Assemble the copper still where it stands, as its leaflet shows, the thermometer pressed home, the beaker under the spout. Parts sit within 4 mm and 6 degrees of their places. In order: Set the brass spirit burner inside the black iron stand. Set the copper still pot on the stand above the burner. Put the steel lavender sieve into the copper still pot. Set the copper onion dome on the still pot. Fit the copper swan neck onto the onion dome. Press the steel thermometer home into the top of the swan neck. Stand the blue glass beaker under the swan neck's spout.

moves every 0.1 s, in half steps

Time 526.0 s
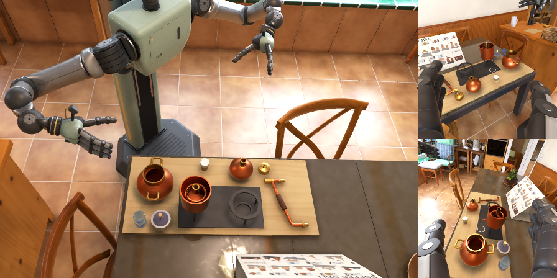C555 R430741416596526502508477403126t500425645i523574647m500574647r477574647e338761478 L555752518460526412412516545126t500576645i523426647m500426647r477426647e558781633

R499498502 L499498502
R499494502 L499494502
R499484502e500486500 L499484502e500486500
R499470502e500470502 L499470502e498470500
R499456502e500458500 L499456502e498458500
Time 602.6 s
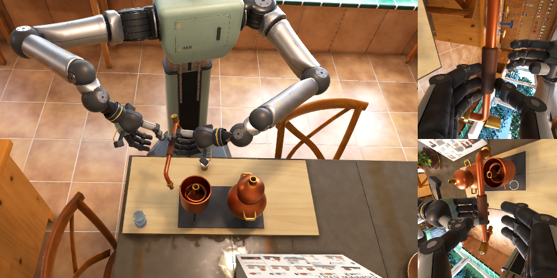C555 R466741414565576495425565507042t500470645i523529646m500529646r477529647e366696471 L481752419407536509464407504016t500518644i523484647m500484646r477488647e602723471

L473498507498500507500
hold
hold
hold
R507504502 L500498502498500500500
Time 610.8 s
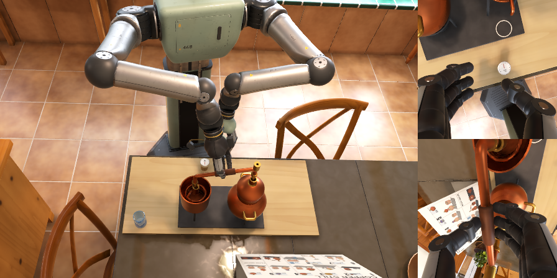C555 R524762399527590466508534594016t500483644i523516646m500516646r477516646e434681430 L525800448490594467405501531042t500531645i523471647m500471647r477471647e600708468

R500500502500500500500
R500506500502500500500
R502514500504500499500
R502520500
R500522502
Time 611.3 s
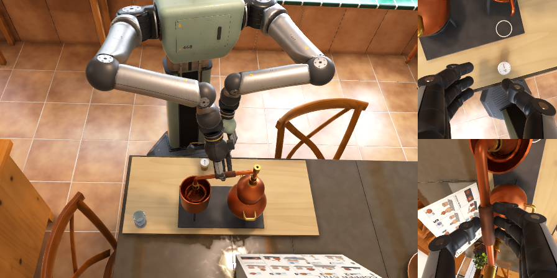C555 R525766398527591467508532595016t500483644i523516646m500516646r477516646e435683430 L525800448490594467405501531042t500531645i523471647m500471647r477471647e600708468

R499522504
R495520503
R492518502
Rt500525488i500487496m500487495r500485494
hold
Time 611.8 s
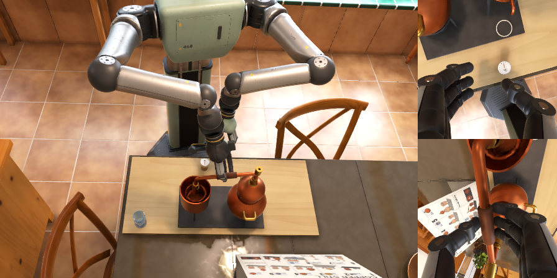C555 R526767399528590466508533594016t500482644i523515645m500515646r477516646e435684429 L525799448490594467405501531042t500531645i523471647m500471647r477471647e600708468

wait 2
R490512502
R490510502
R490504501
R490500502
R490496502
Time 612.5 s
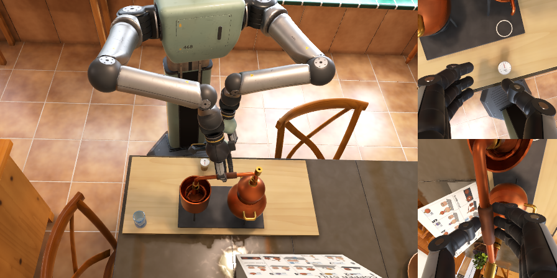C555 R526767398527590467508532594016t500482644i523515646m500516646r477516646e435684429 L525800448490594467405501531042t500531645i523471647m500471647r477471647e600708468

R490496502502500500500 L497498503
hold
hold
hold
R494504501501502498500
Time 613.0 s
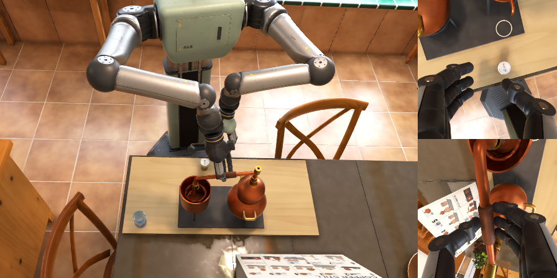C555 R525767398528590468508531595016t500482644i523515646m500516646r477516646e435684429 L525800448490594467405501531042t500531645i523471647m500471647r477471647e600708468

R492508502
R492514502501500496500
R490518502501500496500
R488520501501502498500
R488522501
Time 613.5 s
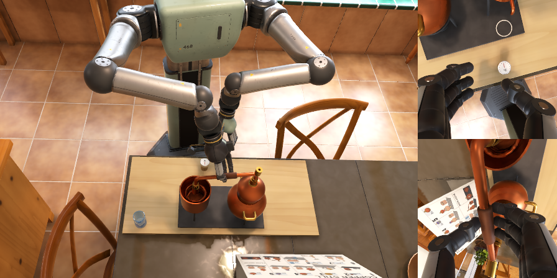C555 R526768398531589467510532594016t500482644i523514646m500516646r477516647e432686429 L525799448490594467405501531042t500531645i523471647m500471647r477471647e600708468

hold
hold
R488518503
R488514503
R488508503
R488502503502500500500
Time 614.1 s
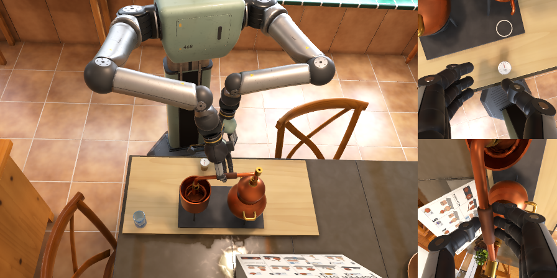C555 R526767398531589467509531595016t500482644i523514646m500516646r477516647e432686429 L525800448490594467405501531042t500531645i523471647m500471647r477471647e600708468

hold
hold
hold
R490504502
hold
R490508501501502498500
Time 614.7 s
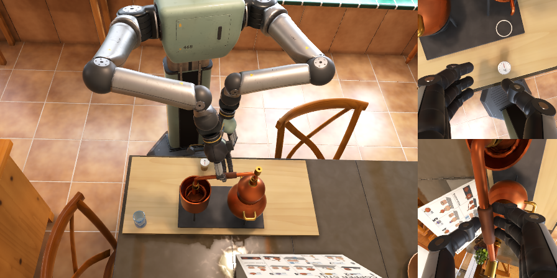C555 R525767398531589468509531595016t500482644i523515646m500516646r477516647e432686429 L525800448490594467405501531042t500531645i523471647m500471647r477471647e600708468

R488512501501502496500
R484516504502502493500
R483522504502502491500
R482524502
R484524502
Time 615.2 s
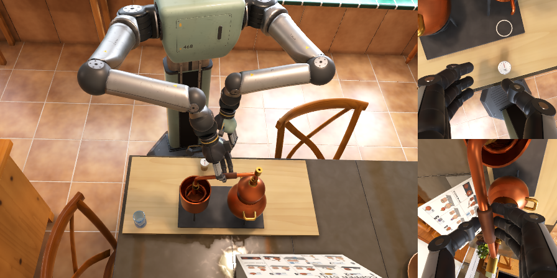C555 R525768398537587466512531594016t500482644i523514646m500515646r477517647e427688429 L525799448490594467405501531042t500531645i523471647m500471647r477471647e600708468

R484524502504500501500
hold
R484524504
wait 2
R484520504
R484516504e500500500
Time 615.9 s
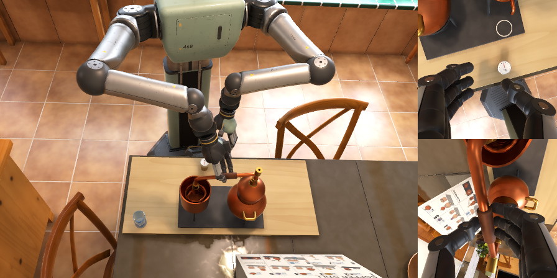C555 R525768398538586467512531594016t500482644i523513646m500515645r477517647e426689429 L525800448490594467405501531042t500531645i523471647m500471647r477471647e600708468

R484510504
R484506504
R484504504502502501500
hold
hold
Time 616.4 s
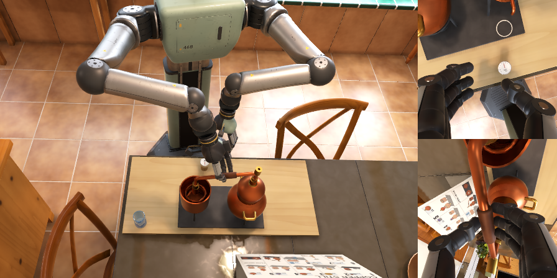C555 R525767398537587467512530595016t500482644i523514646m500516646r477517647e426687430 L525800448490594467405501531042t500531645i523471647m500471647r477471647e600708468

hold
R486506501502502500500
R486502501501502498500
R486498501500502494500
R486494501500502492500
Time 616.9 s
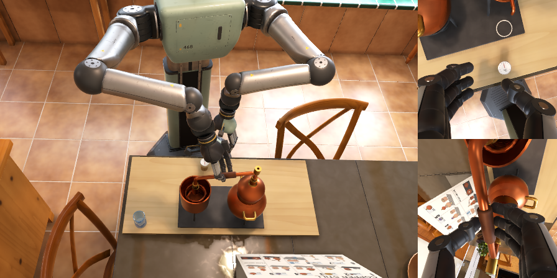C555 R524766398540586467513531594016t500482644i523514646m500516646r477517647e424688430 L525800448490594467405501531042t500531645i523471647m500471647r477471647e600708468

R486492503500502492500
R490494502500502494500
R495498503
hold
hold
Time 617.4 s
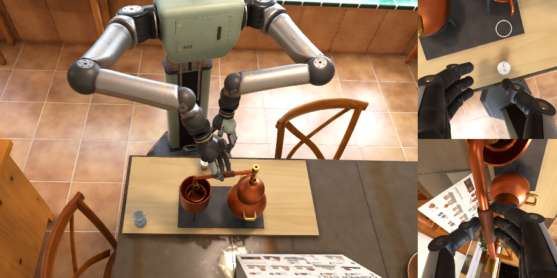C555 R523765398543584466515530594016t500482644i523514646m500516646r477516647e420689431 L525800448490594467405501531042t500531645i523471647m500471647r477471647e600708468

Re507486502
Re512462507
Re513448511
Re518444514
R497500503e522444515
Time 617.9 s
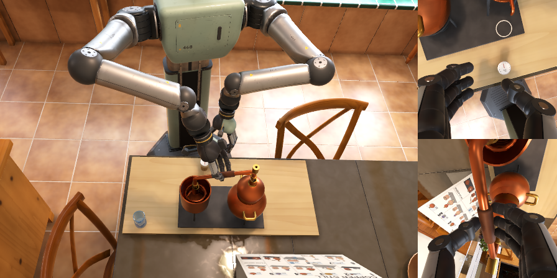C555 R523765398543584466515530594016t500482644i523514646m500516646r477517647e423679433 L525800448490594467405501531042t500531645i523471647m500471647r477471647e600708468

R496498501e525442518
R494498501e530442519
Re534444522
Re530456519
hold
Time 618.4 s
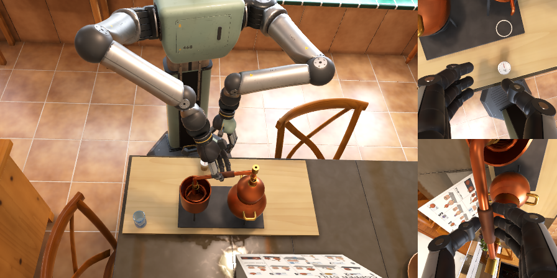C555 R524765398543584467515530594016t500482644i523514646m500516646r477516647e430664438 L525800448490594467405501531042t500531645i523471647m500471647r477471647e600708468

hold
hold
hold
R499498504t500526487i500487494e496510493
R503494505500500500500e494516491
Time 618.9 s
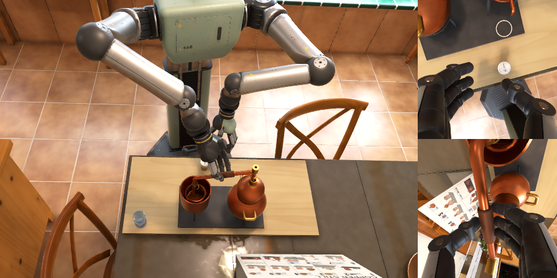C555 R523765398543584467514530594016t500482644i523514646m500516646r477516647e430664438 L525800448490594467405501531042t500531645i523471647m500471647r477471647e600708468

R505492505e496514493
R505490505498498499500e496516493
R505492505e494514493
Re499510496
hold
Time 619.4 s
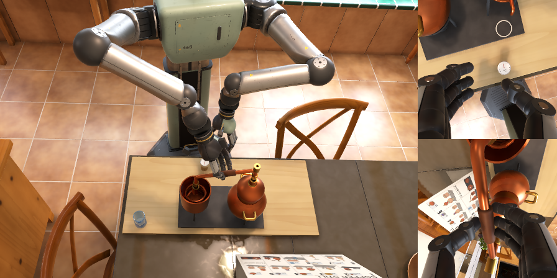C555 R524764399544583466514531594016t500482644i523515646m500516646r477516647e429667437 L524800448490594467405501531042t500531645i523471647m500471647r477471647e600708468

hold
hold
Re499510494
R500500502498498500500
R500502502e500516492
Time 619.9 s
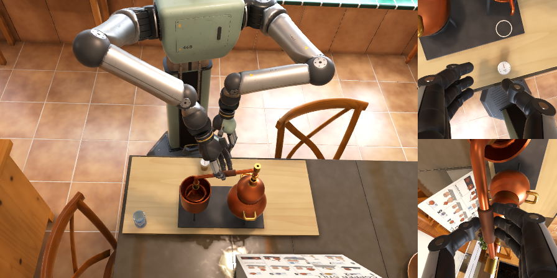C555 R525764398544583466513532594016t500482644i523515646m500516646r477516647e428667437 L525800448490594467405501531042t500531645i523471647m500471647r477471647e600708468

R501506504e499522490
R500506502500500502500e500518492
R500506502
R501508504
R501510504498500500500
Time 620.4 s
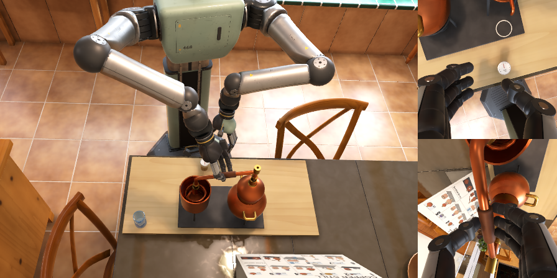C555 R525766398543584466512531594016t500482644i523514646m500516646r477516647e428671435 L525800448490594467405501531042t500531645i523471647m500471647r477471647e600708468

R500510502499500502500
R500512502
R501510504
R501506504
hold
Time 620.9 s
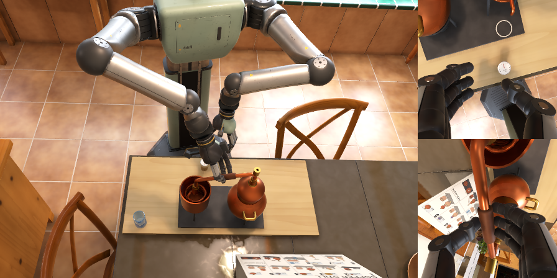C555 R525770398542584466512532594016t500482644i523514646m500516646r477516647e430672434 L525800448490594467405501531042t500531645i523471647m500471647r477471647e600708468

hold
hold
Rt500513495i500493498m500493498r500493498 L492508502504500499500t500503500i500497500m500497500r500496499
Rt500501500i500499500m500499500r500499500 L484520502508498498500t500507500i500493500m500493500r500493499
R499498502t500499500i500501500m500501500r500501500 L471538501514496497500t500508500i500493500m500493500r500492500e462520479
L461552502517496496500t500506500e444528475
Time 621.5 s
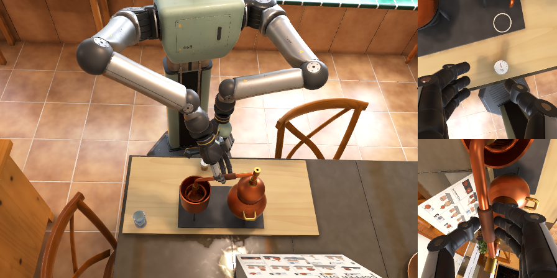C555 R525769399542584466512532594020t500480645i523516646m500517646r477518647e430672434 L520806448492596475404500530054t500536645i523465647m500465647r477465647e595711465

Rt500500499i500501499m500501499r500501499 L457558501519494493500
Rt500500499 L457556503519494493500r500499500
Rt500496500i500505500m500505500r500505500 L468542502516496496500m500499500
Rt500490500i500510500m500509500r500509500 L480524501510498498500
R498490507t500489501i500511501m500510501r500510500 L492512502
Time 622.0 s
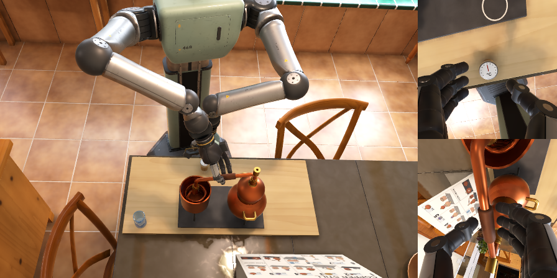C555 R525769399542584466512532594032t500475644i523523646m500524646r477524647e430672434 L511818448498599488403501526057t500538645i523464647m500463647r477463647e581718460

R492480510t500493501 L499502502
R483468515500498502500r500503500
R474462519499496504500t500499500
R465468517496492507500
R459482510492486510500
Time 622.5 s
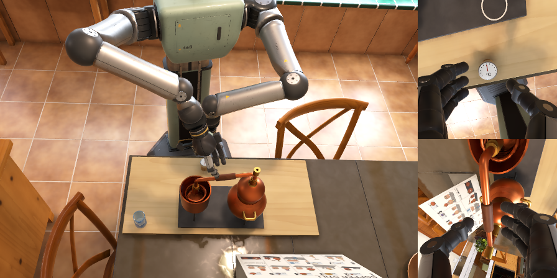C555 R518762402541585466506534594041t500470645i523528647m500529646r477529647e423667438 L512818448497599488403501526057t500538645i523464647m500463647r477463647e580719460

R453504503491480515500e470508503
R448520497488474519500e471518499
R447528495489470521500e472522497
R447528495489470523500e474526496
R448528497489470521500e472532497
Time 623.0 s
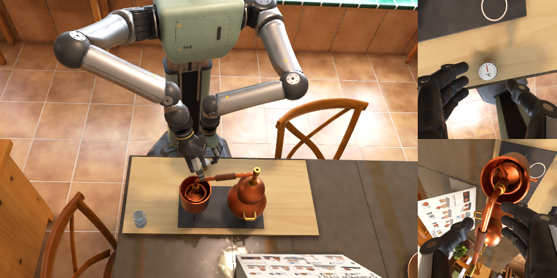C555 R503768400533588467476542587041t500470645i523528647m500529646r477529647e415671439 L512818448497599488403501526057t500538645i523464647m500463647r477463647e580719460

R446530497489470521500e468534498
R447528495489470521500e473528499
R447528495489470523500e475530498
R448528497491470523500e473530501
R448530497491470523500e474526502
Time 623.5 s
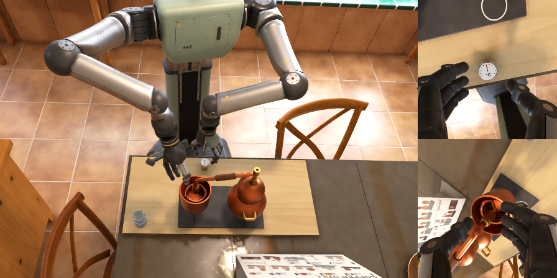C555 R488776398525591466444542571041t500470645i523528647m500529646r477529647e406679439 L511818448497599488403501526057t500538645i523464647m500463647r477463647e580719460

R447528495491468521500e474532502
R449528494493468520500e474528504
R447528495493468522500e479520505
R447528495493468522500e481524505
R447528495495470522500e475526506
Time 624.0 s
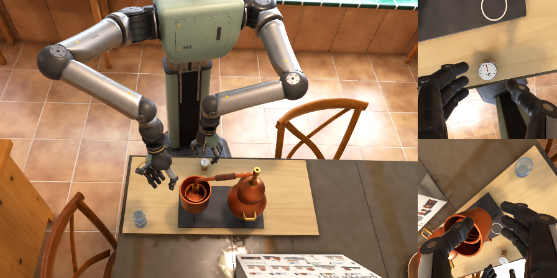C555 R473785396517593466418532548041t500470645i523528647m500529646r477529647e398686441 L511818448497599488403501526057t500538645i523464647m500463647r477463647e580719460

R447528495495470522500e479526505
R447528495495468522500e481532505
R448530497495466522500e479530507
R448528497497468521500e482518509
R449526494497470521500e482522509
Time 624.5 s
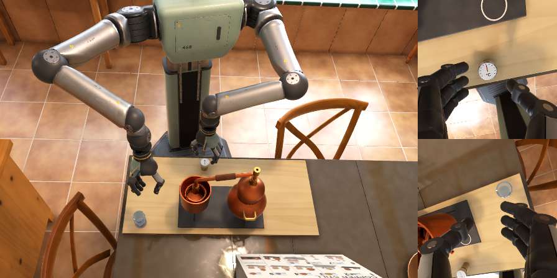C555 R458793394508594467403515520041t500470645i523528647m500529646r477529647e392693443 L511818448497599488403501526057t500538645i523464647m500463647r477463647e580719460

R449526494497468521500e482528509
R451526496499470521500
R460520496498476517500
R473514499499482513500
R486508501
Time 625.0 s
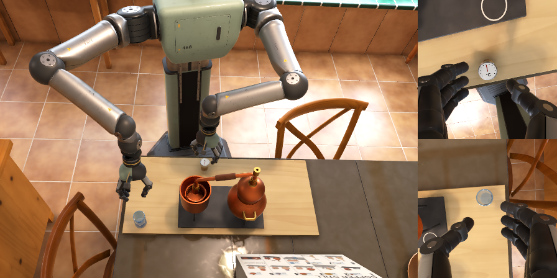C555 R447799393501594467400500497041t500470645i523528647m500529646r477529647e388697446 L511818448497599488403501526057t500538645i523464647m500463647r477463647e580719460

hold
hold
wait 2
L500508502
L500520502
L500534500
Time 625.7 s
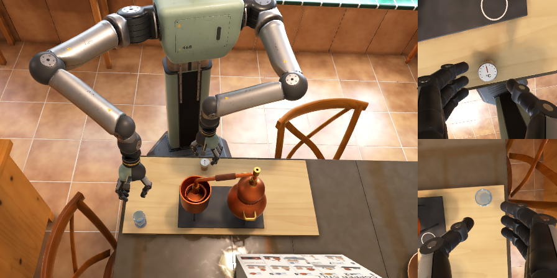C555 R447799393501594467400500498041t500470645i523528647m500529646r477529647e387697446 L511820448497599488403501526057t500538645i523464647m500463647r477463647e580720460

L500542500
L500542500
L500536500500500502500
L500524502
L500512502500500500500
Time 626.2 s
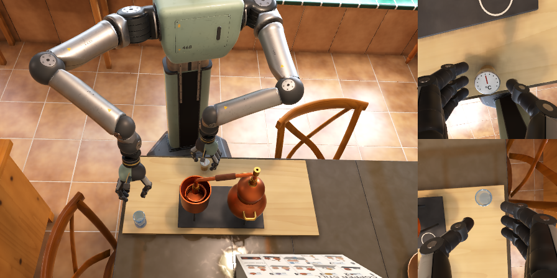C555 R447799392501594467400500498041t500470645i523528647m500529646r477529647e388697446 L511830447497599488403500526057t500538645i523464647m500463647r477463647e579726461

hold
hold
hold
Lt500497500i500504500m500503500r500504500
Lt500495500i500505500m500505500r500505500
Li500505500m500505500r500505500
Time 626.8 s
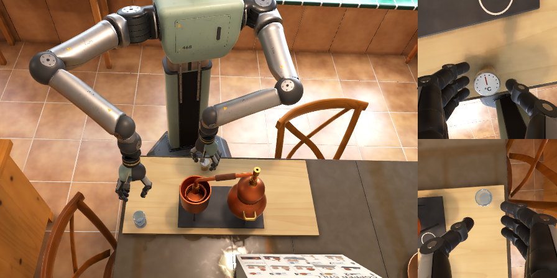C555 R447799392501594467400500498041t500470645i523528647m500529646r477529647e388697446 L511831447497599488403500526054t500537645i523466647m500465647r477466647e578727461

Lt500495500i500505500m500505500r500505500
Lt500495500i500505500m500505500r500505500
Lt500495500i500505500m500505500r500506500
Lt500495500i500506500m500505500r500506500
Lt500495500i500506500m500505500r500506500
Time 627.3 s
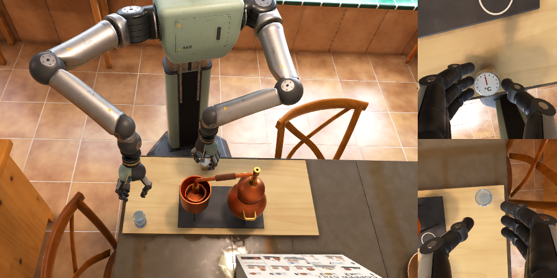C555 R447799392501594467400500498041t500470645i523528647m500529646r477529647e388697446 L511831447497599488403500526040t500530645i523473647m500473647r477473647e578727461

Lt500495500i500506500m500505500r500506500
Lt500499500i500506500m500501500r500506500
Lt500501500i500506500r500506500
Li500506500r500506500
Li500506500r500506500
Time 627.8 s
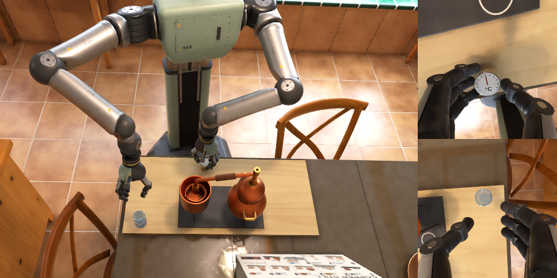C555 R447799392501594467400500498041t500470645i523528647m500529646r477529647e388697446 L511831447497599488403500526038t500529645i523482647m500473647r477482647e578727461

Li500506500r500506500
Li500506500r500506500
Li500506500r500506500
Li500501500r500506500
Lt500499500r500507499
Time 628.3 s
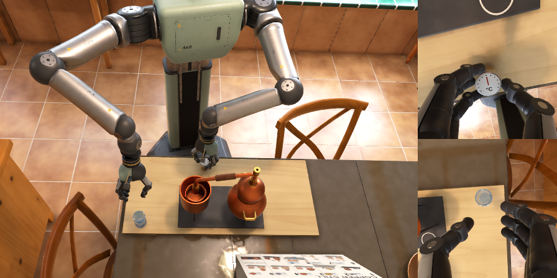C555 R447799392501594467400500498041t500470645i523528647m500529646r477529647e388697446 L511831447497599488403501526038t500530645i523488648m500474647r477489648e578727461

Li500503499r500503499
Lt500488497i500509497m500506499r500507497
Lt500478493i500514495m500512497r500512494
Lt500472488i500516492m500515495r500516492
L501494504t500475491i500514494m500513496r500514493
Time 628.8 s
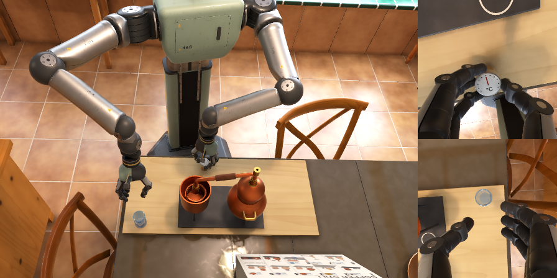C555 R447799392501594467400500498041t500470645i523528647m500529646r477529647e387697446 L511831447497599488403501526034t500527645i523490647m500476647r477491647e578727461

L501486504t500481494i500512495m500511497r500511496
L502470501
L504452499
L509434494
L515420484
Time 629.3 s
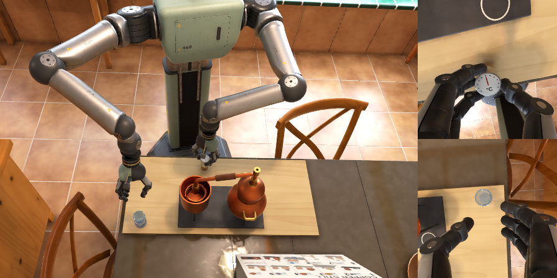C555 R447799392501594467400500498041t500470645i523528647m500529646r477529647e387697446 L512821446497599488403500526034t500527645i523490647m500476647r477491647e580721460

L523408476e520412497
Re503500497 L528402472t500478492i500513494m500513496r500512494e519402501
L531398467t500475491i500515494m500514496r500514494e521400509
L530396466500498500500t500478492i500513494m500513496r500512494e520404515
L534398465t500475491i500514494m500514496r500513494e518400522
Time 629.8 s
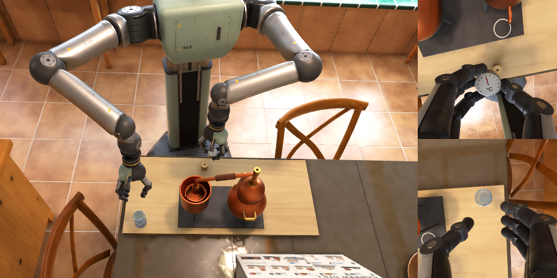C555 R447800392501594467400500498041t500470645i523528647m500529646r477529647e387697446 L519794438497599488403500526034t500527645i523490647m500476646r477492647e586695462

L534404465t500473489i500516493m500515495r500514493e515410525
L539406457t500475491i500514494m500514496r500513494e517428527
L545412449502498500500t500481494i500512496m500511497r500510496
L550422444
L553424439i500512495e502444526
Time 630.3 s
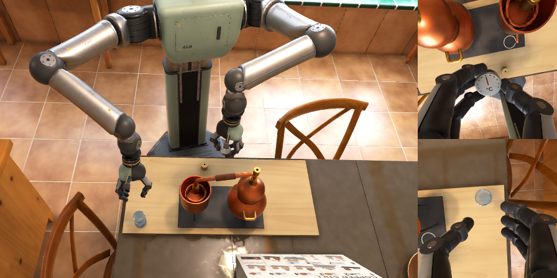C555 R447799393501594467400500498041t500470645i523528647m500529646r477529647e388697446 L529770425497599489403500525034t500527645i523490647m500476646r477492647e592677469

L556422436e496440526
L555424439
L557426438
L555428439500498498500e474464511
L552436444e463460509
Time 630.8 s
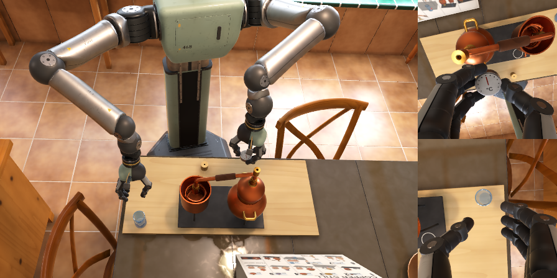C555 R447800393501594467400500498041t500470645i523528647m500529646r477529647e387697446 L544750407497599489403500525034t500528645i523490647m500476646r477492647e589664475

L545446449e466474502
L536464462
L522488480
L514500490
hold
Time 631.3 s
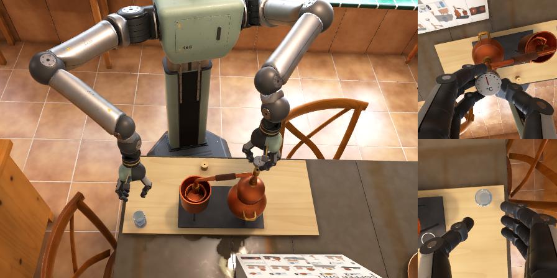C555 R447799392501594467400500498041t500470645i523528647m500529646r477529647e387697446 L552742397498599488403501524034t500528645i523490647m500476646r477492647e584661475

hold
hold
hold
hold
L503502503500502502500
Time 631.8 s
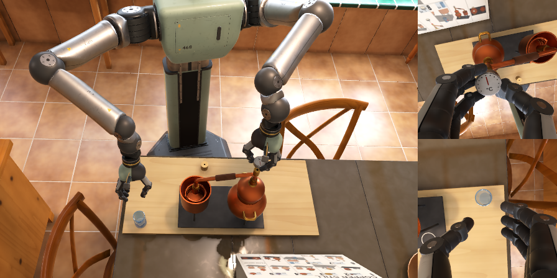C555 R447799393501594467400500498041t500470645i523528647m500529646r477529647e387697446 L552743397498599488403501524034t500528645i523490647m500476646r477492647e584661475

L503504503500506502500
L503510503500508502500
L501514504503508503500
L501518504503506503500
L501520504500504502500
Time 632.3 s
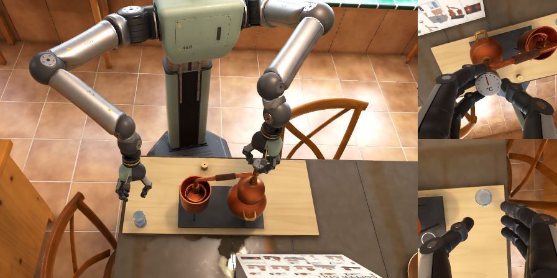C555 R447799392501594467400500498041t500470645i523528647m500529646r477529647e387697446 L552747397495599490405498530034t500528645i523490647m500476646r477492647e585663474

L503520503
L501520504
L501522504t500478492i500513494m500513496
L501522504t500475491i500515493m500514496r500512495
L501518504t500473489i500516492m500515495r500513494
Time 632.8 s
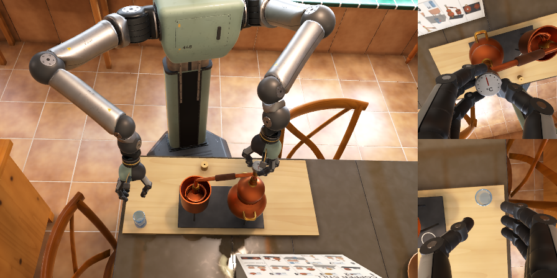C555 R447799393501594467400500498041t500470645i523528647m500529646r477529647e387697446 L552750398495599490405498531034t500527645i523491647m500476646r477492647e587665473

L501518504
L503512503
L501502504i500516493
L501498504
L501496504
L501494504t500475491i500515493m500514496r500511495
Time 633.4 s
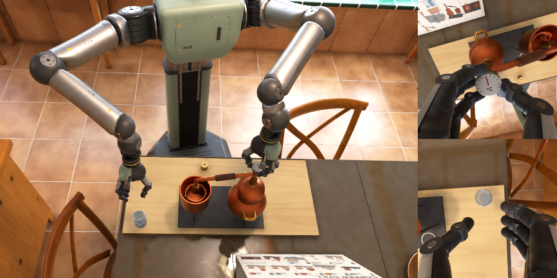C555 R447800392501594467400500498041t500470645i523528647m500529646r477529647e387697446 L552751397495599490405498531033t500527644i523491647m500476646r477492647e587666473

Lt500481494i500512495m500511497r500508497
L501498504
L501500504
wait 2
R503502503494500501500t500497500i500504500m500503500r500503500 Lt500490498i500506498m500506499r500505499
R505510503490502501500t500493500i500507500m500507500r500507500 Lt500499500i500501500m500501500r500501500
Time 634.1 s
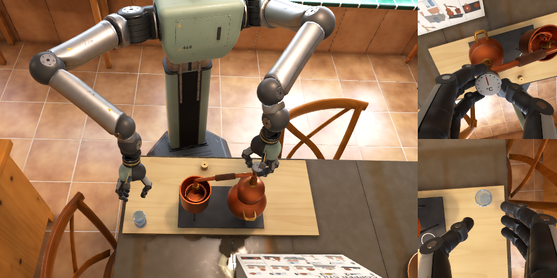C555 R447800392501594465400500498042t500469645i523529647m500529646r477529647e387697446 L552751397495599490405498531034t500528645i523490647m500476647r477491647e587666473

R509522502482506502500t500490500i500510500m500510500r500510500e506528492 Lt500501500i500499500m500499500r500499500
R510530499474510502500t500490500i500510500m500510500r500510500e509542487
R512536499468510502500 Lt500500499i500499499m500499499r500499499
R515540500463510501500 L503500503t500501500m500499500r500498500
R515540500463510501500e521552484 Lt500505500i500495500m500495500r500494500
